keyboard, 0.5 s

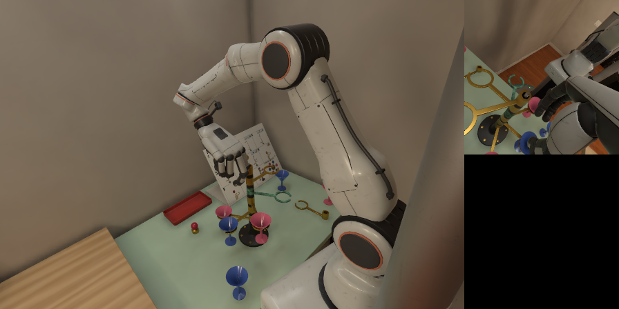R -49 467 705, -4 100 3, 77 5 -64, 42, tips 22 35 176, 33 98 178, 9 98 178, -14 57 94, -30 55 84. Base. Camera 790, -4 48 88, 100 9 0

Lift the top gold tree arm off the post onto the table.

> d53 r52 w23 i1 e19 j1
